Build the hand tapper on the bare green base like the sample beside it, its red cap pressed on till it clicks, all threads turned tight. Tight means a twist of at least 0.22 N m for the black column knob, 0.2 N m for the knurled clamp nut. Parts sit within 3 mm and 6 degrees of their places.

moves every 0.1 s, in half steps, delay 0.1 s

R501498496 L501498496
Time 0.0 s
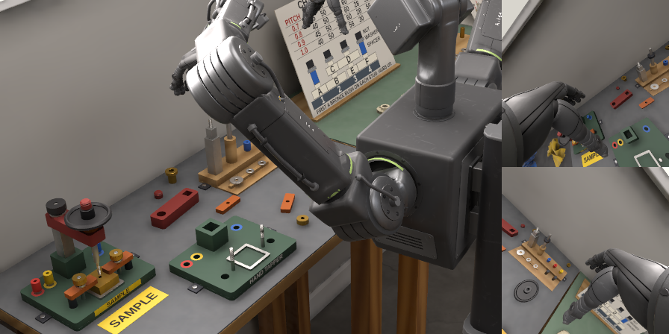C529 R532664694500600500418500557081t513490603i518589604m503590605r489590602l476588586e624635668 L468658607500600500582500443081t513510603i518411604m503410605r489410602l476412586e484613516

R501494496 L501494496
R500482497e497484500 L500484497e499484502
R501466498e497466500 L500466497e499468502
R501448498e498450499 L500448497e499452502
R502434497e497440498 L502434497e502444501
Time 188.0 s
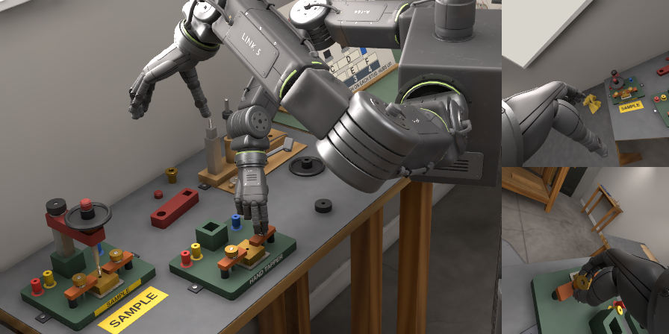C529 R489729600501600497496497400023t513521604i520556606m506556605r491535547l482535543e526655679 L461630532500600500596500472081t513510603i518411604m503410605r489410602l476412586e524614468

Rt500495500i500506500m500506500r500500501l500500501
Ri500506500r500500503l500500502
Rt500497500m500504500r500499503l500499502
Rr500499506l501498504
R503500500r500499504l501499504
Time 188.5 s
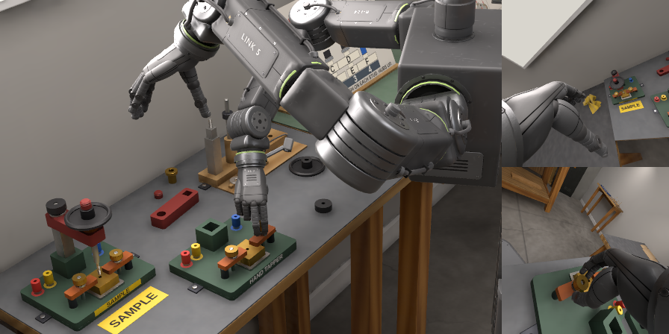C529 R489729600501600497496497400033t513516604i520563606m506562605r491535550l482534545e526655679 L461630532500600500596500472081t513510603i518411604m503410605r489410602l476412586e524614468

R503498492502500501500r500500504l500500503
R505498484506500502500l500500501
R514498475l500500501
R525498471
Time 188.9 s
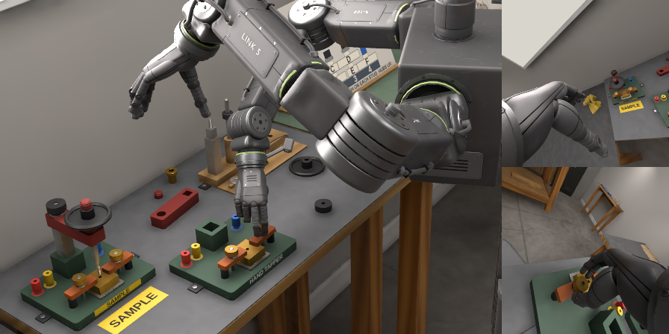C529 R489729599501600498496498400034t513516604i520563606m506562605r491534555l482533549e525654678 L461630532500600500596500472081t513510603i518411604m503410605r489410602l476412586e524614468

R525498464l500500501
R517498455t501506500
R500498454t502510500
R479498459t500513500
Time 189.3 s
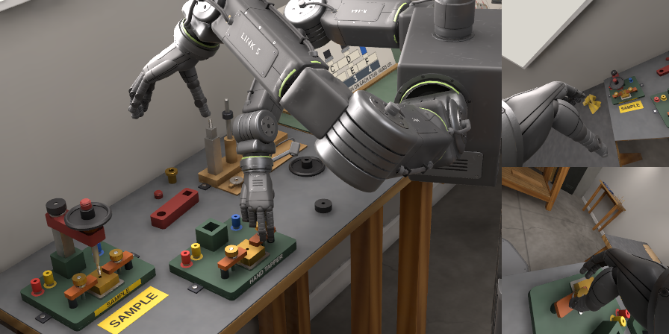C529 R492729594500600500496500400044t513507605i520563606m506562605r491534555l482533550e523652675 L461630533500600500596500472081t513510603i518411604m503410605r489410602l476412586e524614468

R460498480t496514499e485514473
R449500504t493510499e496518489
R465502529t494504499e507514508
R490500543t499497500e516504525
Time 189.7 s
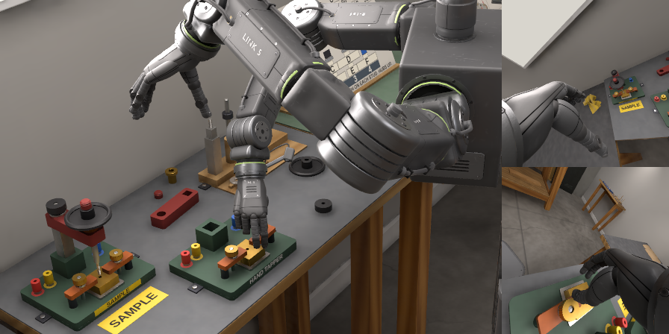C529 R488729589500600501496501400029t513521604i520563606m506562605r491534555l482533550e520654671 L461630532500600500596500472081t513510603i518411604m503410605r489410602l476412586e524614468

R516498545t500494501
R532498537
R542498517t503494501
R545500497t505495500
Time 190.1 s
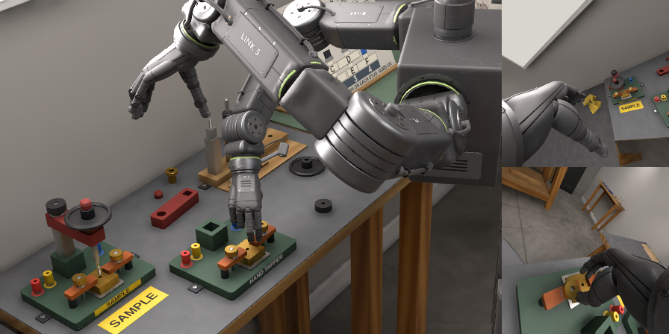C529 R487729596500600500496500400031t508519604i520563606m506562605r491534555l482533550e523654675 L461630532500600500596500472081t513510603i518411604m503410605r489410602l476412586e524614468

R537500475t508498500
R522500459t509502500
R500498454t507507500
R479498459t503510500
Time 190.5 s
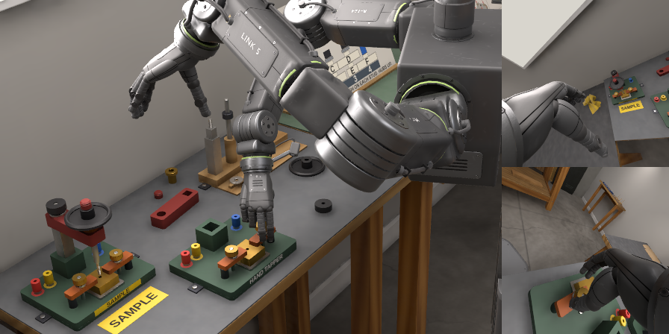C529 R492730594500600500496500400043t514507605i520563606m506562605r491534555l482533550e523652675 L461630533500600500596500472081t513510603i518411604m503410605r489410602l476412586e524614468

R460498480t499511499
R452498504
R467500527t494505500e507514508
R489500544t492499501e516502525
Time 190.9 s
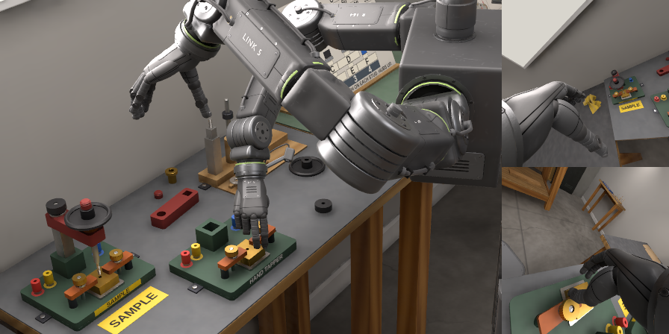C529 R488729589500600500496500400030t521520604i520563606m506562605r491534555l482533550e520654671 L461630532500600500596500472081t513510603i518411604m503410605r489410602l476412586e524614468

R515500547t492496501
R532500540t494492501
R543500520t498489501
R547500498t504488502
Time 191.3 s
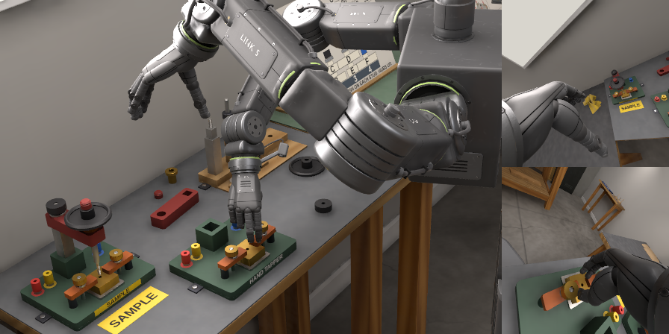C529 R487729595500600500496500400025t506525603i520563606m506562605r491534555l482533550e523654675 L460630532500600500596500472081t513510603i518411604m503410605r489410602l476412586e524614468

R539500475t508492502
R524500458t512498501
R502500454t513505501
R482500458t510513500
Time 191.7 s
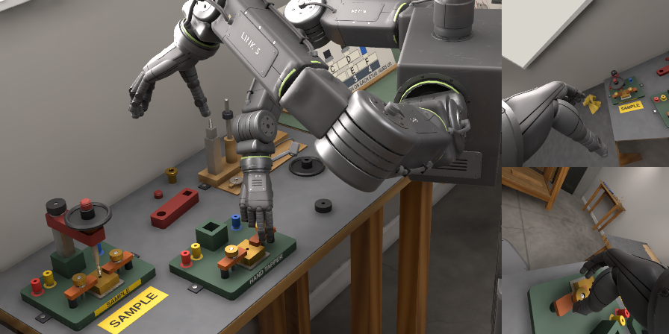C529 R492730595500600500496500400048t507503604i520563606m506562605r491534555l482533550e523652675 L461630533500600500596500472081t513510603i518411604m503410605r489410602l476412586e524614468

R461500478t504517500
R453500499t499518499e492516484
R463500525t492515499
R484500541t489507500
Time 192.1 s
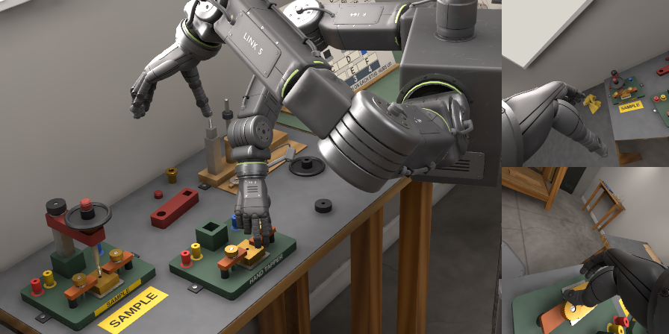C529 R488729590500600500496500400034t527516604i520563606m506562605r491534555l482533550e520654671 L461630532500600500596500472081t513510603i518411604m503410605r489410602l476412586e524614468

R512500547t490500500
R531500541t491494501
R544500521t494487503
R547502501t499482504
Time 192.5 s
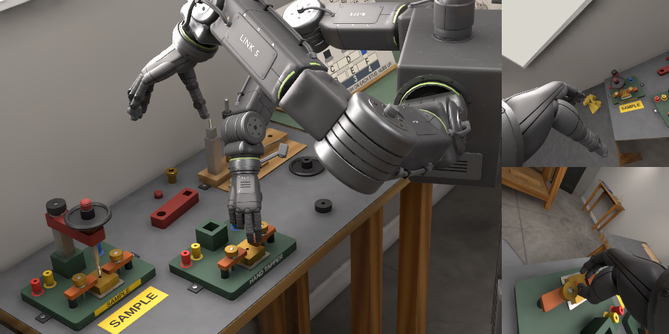C529 R487729595500600500496500400017t510533600i520563606m506562605r491534555l482533550e523654675 L460630532500600500596500472081t513510603i518411604m503410605r489410602l476412586e524614468

R540502480t503478505
R527502468t508476505e481492473
R510502464t514477505e477500465
R491504468t519480504e480508467
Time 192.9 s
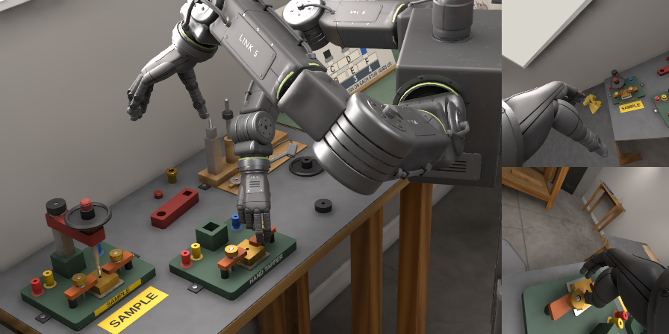C529 R491729593499600500496500400026t495524601i520563606m506562605r491534555l482533550e523653675 L460630532500600500596500472081t513510603i518411604m503410605r489410602l476412586e524614468

R474504488t524485503e489516479
R464504508t525490502e496520489
R475506529t526494501e507516508
R494504544t522496500
